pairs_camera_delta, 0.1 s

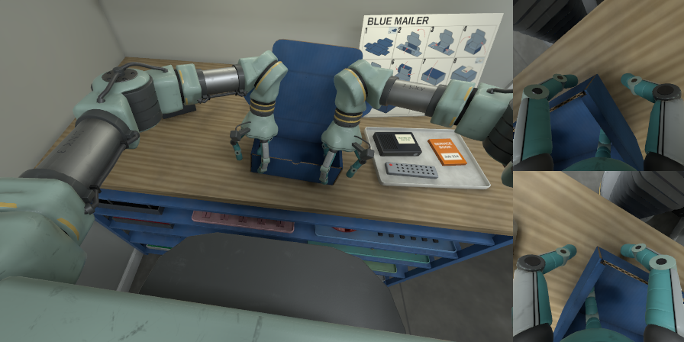R 210 0 642, 0 77 63, -98 -12 14, 72, tips 0 -45 146, 39 22 147, -42 4 145. L -3 -33 666, -10 76 65, -98 -20 7, 69, tips 0 46 146, 36 -22 146, -39 -4 143. Base. Head 7 55. Camera 1429, 0 -57 -82

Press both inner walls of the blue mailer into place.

R: position x=-4 y=-1 z=+2 rotation rx=+1.7 ry=-1.8 rz=-1.2 grip=-1 thumb thumb_x=+0 thumb_y=+0 thumb_z=+0 index index_x=+0 index_y=+1 index_z=+0 middle middle_x=+0 middle_y=-7 middle_z=-2 | L: position x=+6 y=+0 z=+0 rotation rx=+1.1 ry=+1.9 rz=+0.1 grip=+1 thumb thumb_x=+0 thumb_y=+0 thumb_z=+0 index index_x=+2 index_y=-1 index_z=+0 middle middle_x=+0 middle_y=+7 middle_z=-2 | base forward=+0 left=+0 turn_left=+0.0 | head pan=+0.1 tilt=-0.1
